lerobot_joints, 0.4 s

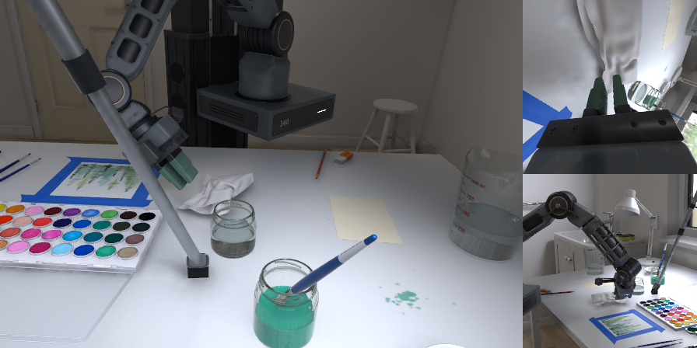R joints 80 51 91 43 66 -51, 254 -424 48, 56 38 -74, 62 41 67, 13. Torso joints 435. Camera 759 -800 358, -59 68 -43, 74 67 5
{"j1.pos": 79.9, "j2.pos": 50.9, "j3.pos": 90.8, "j4.pos": 42.6, "j5.pos": 65.7, "j6.pos": -51.1, "grip.pos": 14, "t1.pos": 434.7}

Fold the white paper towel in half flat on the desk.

{"j1.pos": 76.7, "j2.pos": 39.6, "j3.pos": 100.1, "j4.pos": 37.3, "j5.pos": 54.1, "j6.pos": -36.4, "grip.pos": 71, "t1.pos": 434.7}
